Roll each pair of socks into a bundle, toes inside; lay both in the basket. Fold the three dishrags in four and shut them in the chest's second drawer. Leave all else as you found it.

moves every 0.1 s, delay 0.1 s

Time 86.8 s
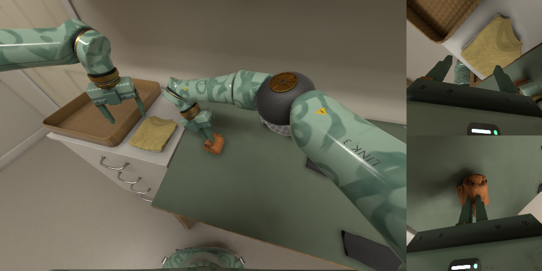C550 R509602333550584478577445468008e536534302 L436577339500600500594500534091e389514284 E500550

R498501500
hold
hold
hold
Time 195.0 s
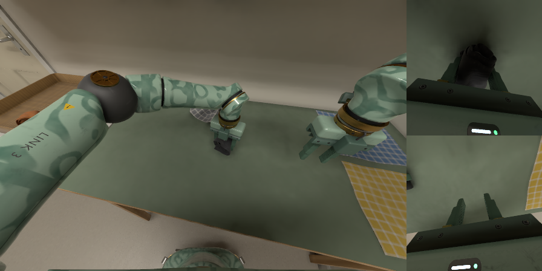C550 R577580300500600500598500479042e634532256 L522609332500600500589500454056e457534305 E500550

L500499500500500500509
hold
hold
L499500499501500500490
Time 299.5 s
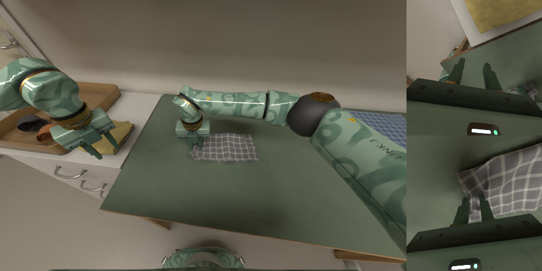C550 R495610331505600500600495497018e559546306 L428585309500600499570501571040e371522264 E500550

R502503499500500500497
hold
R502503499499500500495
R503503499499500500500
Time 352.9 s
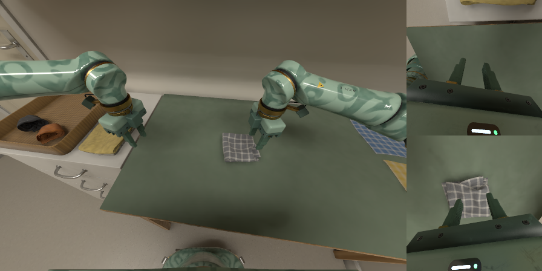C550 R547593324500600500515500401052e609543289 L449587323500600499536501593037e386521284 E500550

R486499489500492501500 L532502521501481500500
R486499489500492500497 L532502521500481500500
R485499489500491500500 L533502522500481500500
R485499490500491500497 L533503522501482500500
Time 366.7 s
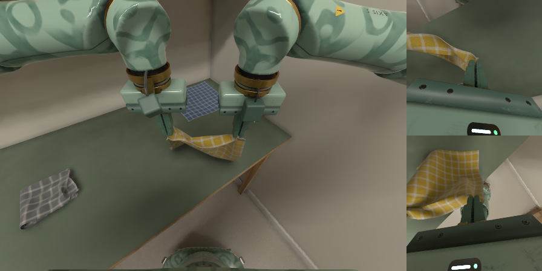C550 R523563308500600500600500500002e593518298 L479562308500600499400500500002e407514297 E500550

B500500549
B500500560
B500500568
B500500574
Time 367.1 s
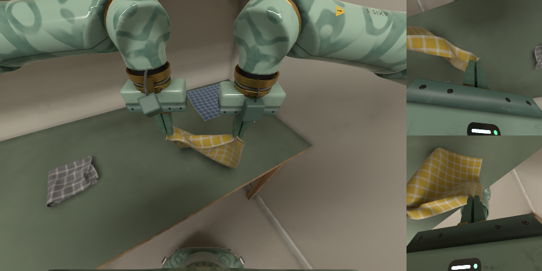C550 R523563308500600500600500500002e593518298 L479562308500600499400500500002e407514297 E500550

B500500577
B500500577
B500500574
B500500569
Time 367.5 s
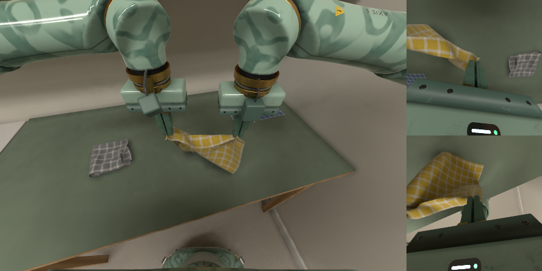C550 R523563308500600500600500500002e593518297 L479562308500600499400500500002e407514297 E500550

B500500561
B500500551
B500500538
B500500525
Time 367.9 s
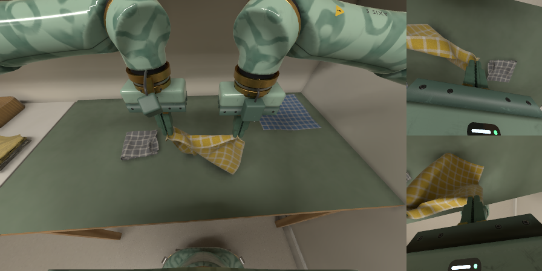C550 R523563308500600500600500500002e593518298 L479562308501600499400501500002e407514297 E500550

hold
hold
hold
B500500501
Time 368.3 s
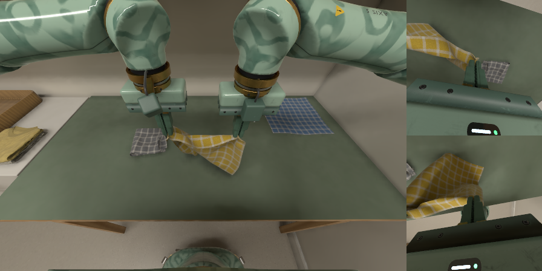C550 R523563308500600500600500500002e593518298 L479562308500600499400500500002e407514297 E500550

hold
hold
hold
hold
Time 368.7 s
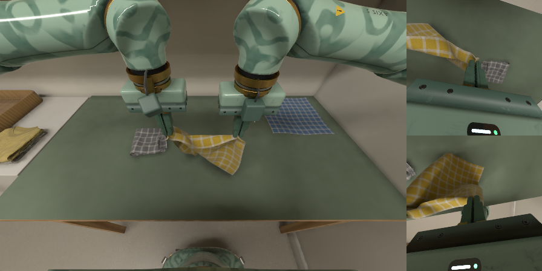C550 R523563308500600500600500500002e593518298 L479562308500600499400500500002e407514297 E500550

hold
R502491497501500500500 L500492497501500500500
R504483495502500500500 L501483495502500500500
R506479494502500500500 L502479494503500500500
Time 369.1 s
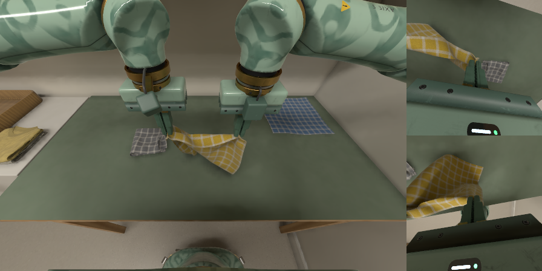C550 R523560307500600501600500500002e594517297 L479560307500600500400500500002e407514296 E500550

R506480494502500500500 L502479494503500500500
R505480494502501500500 L501480495503500500500
R505480494502501500500 L501480494503500500500
R505480493502500500500 L502481493503501500500
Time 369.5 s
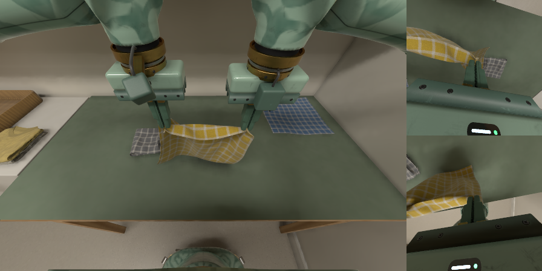C550 R525552305500600504600500499002e595512295 L479551305500600504400500500002e407508295 E500550

R505481492503500500500 L502481492
R505482492 L502482492502500501500
R504482492502500500500 L501482492503500500500
R504483491502500499500 L501482491503500500500
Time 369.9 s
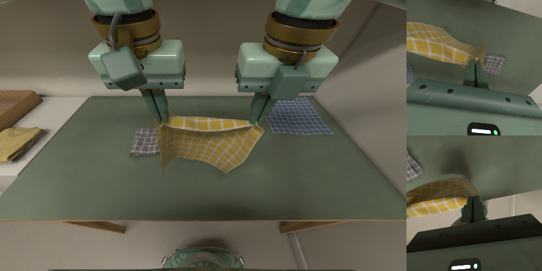C550 R527544302499600508600501499002e597507292 L480544302500600508400500501002e409503293 E500550

R504484491502500499500 L501483491
R503489495502500500500 L502489494
L501495498
hold
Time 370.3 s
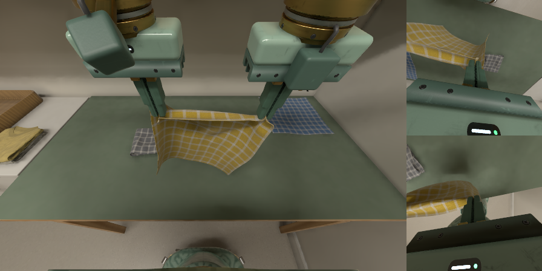C550 R529539299500599511600500499002e598503290 L481538300500599510400500501002e409499291 E500550

hold
hold
L500500499501500500500
hold
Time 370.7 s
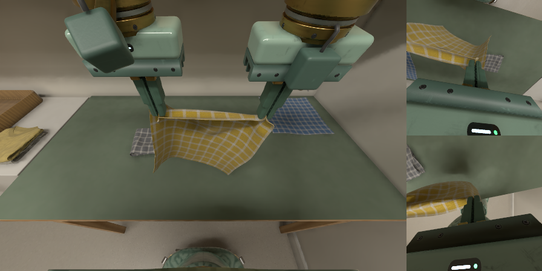C550 R529539300500599511600500499002e598503289 L481538300500599510400500501002e409499291 E500550

hold
R500499499
hold
hold
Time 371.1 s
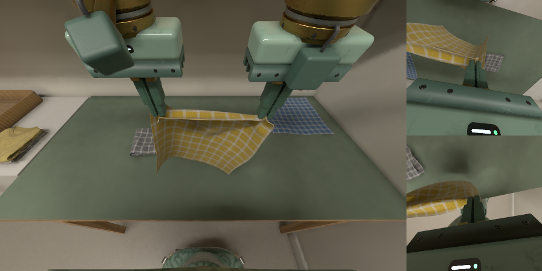C550 R529539299500599511600500499002e598503289 L481538300500599511400500501002e409499291 E500550

hold
hold
hold
hold
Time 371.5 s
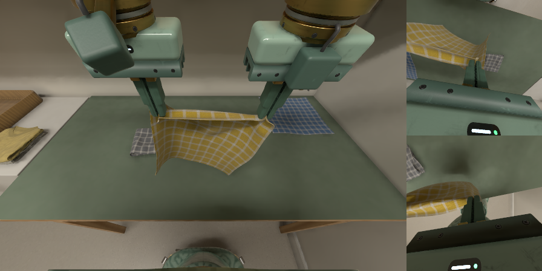C550 R529539299500599511600500499002e598503289 L481538300500599511400500501002e409499291 E500550

hold
hold
hold
hold
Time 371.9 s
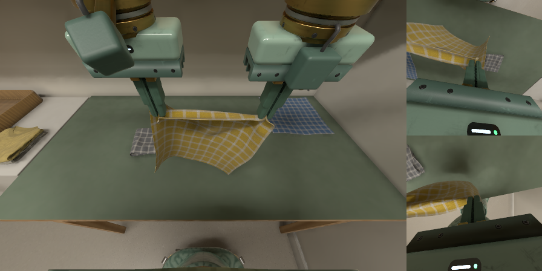C550 R529539299500599511600500499002e598503289 L481538300500599511400500501002e409499291 E500550

hold
hold
hold
hold
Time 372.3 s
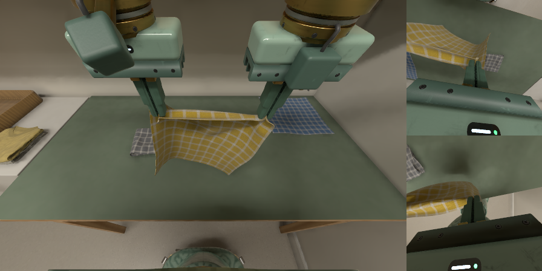C550 R529539299500599511600500499002e598503289 L481538300500599511400500501002e409499291 E500550

hold
hold
hold
hold
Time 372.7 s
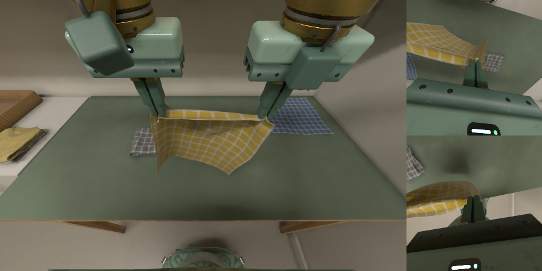C550 R529539299500599511600500499002e598503289 L481538300500599511400500501002e409499291 E500550

hold
hold
hold
R501506502501500500500 L501506502501499500500
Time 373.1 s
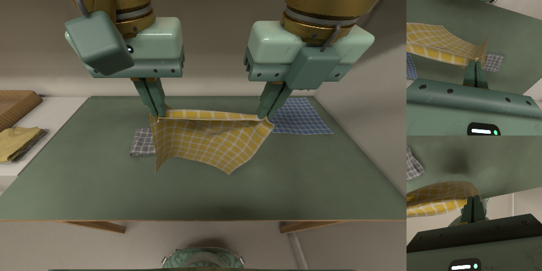C550 R529539299500599511600500499002e598503289 L481538300500599511400500501002e409499291 E500550

R503513504502500499500 L503513505502499500500
R504516505502500499500 L504516506503500500500
R504515506502500500500 L504515507503500500500
R503513511503500500500 L503514511503500500500
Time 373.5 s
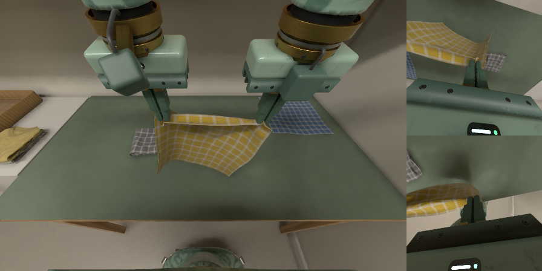C550 R530544301501599513600500499002e599505290 L482543302500599514400500501002e410501293 E500550

R503512516503500500500 L502512516503500500500
R502511519503499500500 L502511520503500500500
R502510519503500500500 L502510520504500500500
R502510520504500500500 L502510519504500500500
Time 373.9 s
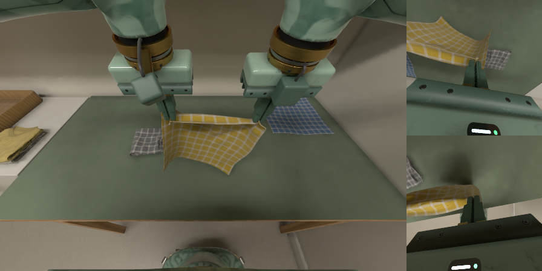C550 R531549308501599517600500499002e601509290 L483549309500598517400500501002e411504294 E500550

R503510519504500500500 L502510518504500500500
R502512519 L502512519
R501513519 L501514519
R500514519 L501514519
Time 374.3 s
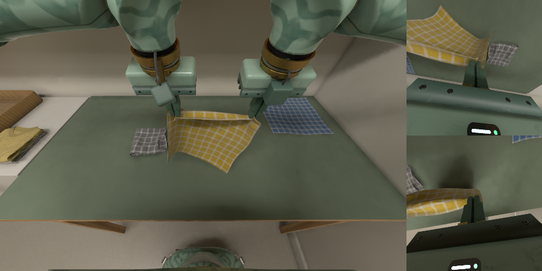C550 R532554317501598520600499499002e601511291 L484554317500598521400500501002e412507296 E500550

R500514518 L500514519
R500514518 L500514519
R501514519 L501514519
R501514519 L501515519
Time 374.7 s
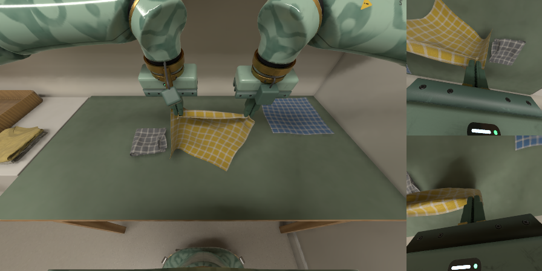C550 R532561325501598520600499499002e600515293 L484560326500598521400500501002e413510298 E500550

R501514518 L501514518
R500515518499500501500 L500515517499500499500
R500517517498500501500 L500516517498499500500
R499517517497500500500 L500518518497499500500
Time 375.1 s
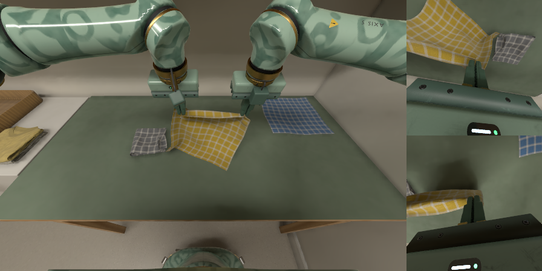C550 R533567333500598519600500499002e599519295 L484566333500598520400500501002e414515300 E500550

R500517517497500500500 L500517518497500500500
R500516517497500500500 L499517517497500500500
R500516516498500500500 L500515516498500500500
R499510510499500500500 L500510509
